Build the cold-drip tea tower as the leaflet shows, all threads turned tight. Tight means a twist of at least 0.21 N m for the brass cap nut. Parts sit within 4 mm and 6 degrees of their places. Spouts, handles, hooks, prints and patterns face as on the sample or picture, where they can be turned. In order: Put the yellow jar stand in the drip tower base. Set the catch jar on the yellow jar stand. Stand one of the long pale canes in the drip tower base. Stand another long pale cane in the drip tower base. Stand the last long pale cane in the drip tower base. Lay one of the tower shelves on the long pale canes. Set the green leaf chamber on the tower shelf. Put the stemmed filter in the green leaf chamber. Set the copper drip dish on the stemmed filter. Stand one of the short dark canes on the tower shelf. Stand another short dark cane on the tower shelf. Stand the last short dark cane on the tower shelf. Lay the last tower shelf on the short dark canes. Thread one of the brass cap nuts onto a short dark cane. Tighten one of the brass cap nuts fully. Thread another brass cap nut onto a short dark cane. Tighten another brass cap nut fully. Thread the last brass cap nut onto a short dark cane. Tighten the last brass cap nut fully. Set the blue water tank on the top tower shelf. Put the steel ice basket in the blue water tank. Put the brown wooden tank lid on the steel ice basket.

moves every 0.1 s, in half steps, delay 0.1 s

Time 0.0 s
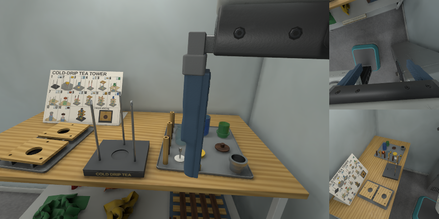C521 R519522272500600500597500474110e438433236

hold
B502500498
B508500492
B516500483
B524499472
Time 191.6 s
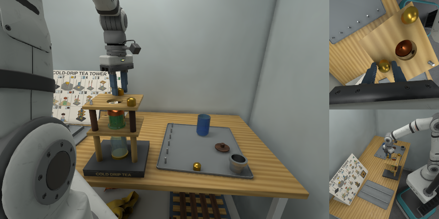C521 R460542396500600500468500405037e456435316

R500498500500388500500
R500500500499390502500
R500500500498390499500
R502500501500388500500
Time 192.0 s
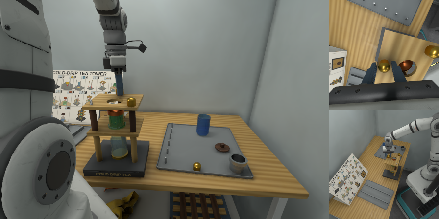C521 R460542396500600500540500408037e456435316

R500500500500388500500
R500500500500390500500
R498500499500390500500
R500500500500388500500
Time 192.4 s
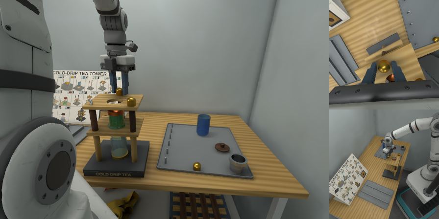C521 R460542397500600500595500467037e456435316

R500498500500388500500
R500500500500390500500
R500500500500390500500
R500500500500388500500
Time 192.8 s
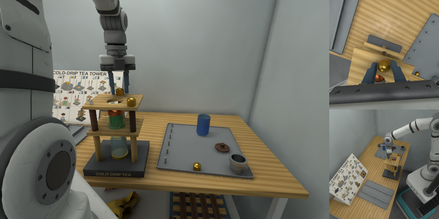C521 R460542397500600500588500548037e456435316

R500500500500388500500
R498500499500388500500
R498498499500390500500
R501498498500390500500
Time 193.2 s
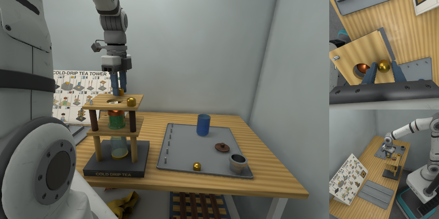C521 R460542397500600500523500597037e456435317

R501500498500388500500
R500500500500388500500
R500500500500390500500
R500500500500390500500
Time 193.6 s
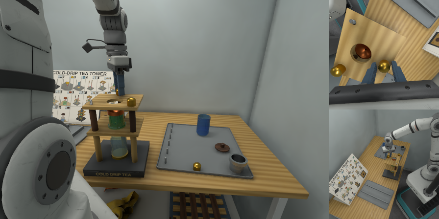C521 R460542396500600499435500576037e456435316

R500500500500396500500
R500500500500434500500
R500500500500476500500
hold
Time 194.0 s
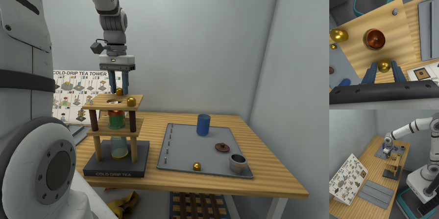C521 R460542396500600499404500526037e456435317

hold
R500500500500500500463
hold
hold
hold
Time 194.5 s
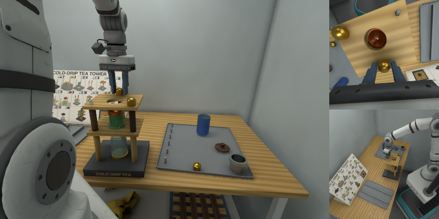C521 R460542396500600499403501526028e456435317

hold
hold
R500498500500508500500
R500498500500548500500
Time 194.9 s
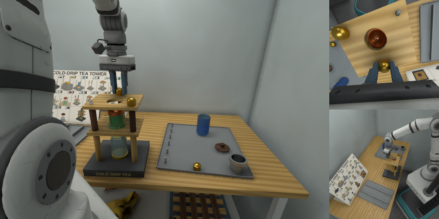C521 R460542396500600499404501526027e456435317

R500498500500588500500
R500498500500606500500
R500500500500610500500
R500500500500612500500
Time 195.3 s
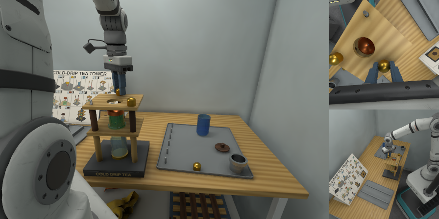C521 R460542396500600499438501579027e456435317

R500500500500612500500
R500500500500612500500
R500500500500612500500
R500500500501612498500
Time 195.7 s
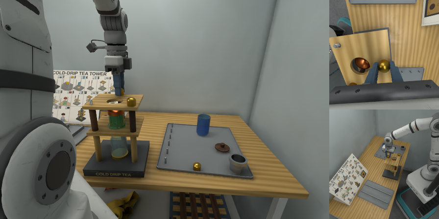C521 R460542396500600500528501596027e456435317

R500500500501610498500
R500500500500610500500
R500500500500612500500
R500500500500612500500
